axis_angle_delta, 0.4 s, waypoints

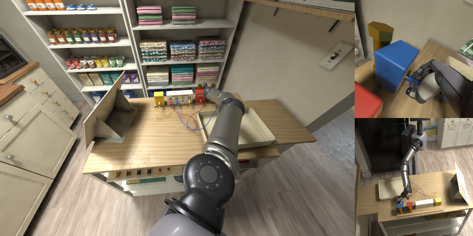R 204 -791 886, 25 -35 -90, -80 -60 1, 2, tips 12 28 89, 16 47 91, 5 38 52, -9 36 47. Base. Head -58 49. Camera 87 -68 1472, 35 -56 -75, -85 -52 0

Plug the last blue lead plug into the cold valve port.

position: 0.6 -0.3 -0.3; rotation: 0.29 -0.24 0.93 0.4; gripper: 0.0; thumb: 0.6 1.9 -1.0; index: 0.5 -1.9 -1.4; middle: 0.0 0.0 0.0; ring: 0.0 0.0 0.0
base: 0.0 0.0 0.0
